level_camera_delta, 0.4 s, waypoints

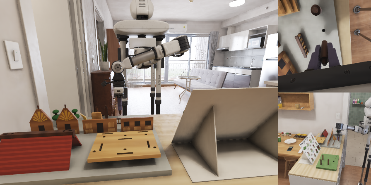R -110 256 731, 0 100 1, -9 -1 100, 15. Base. Camera 344, 0 23 97, 100 1 0

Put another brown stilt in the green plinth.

R667497501500500500485 B500500500
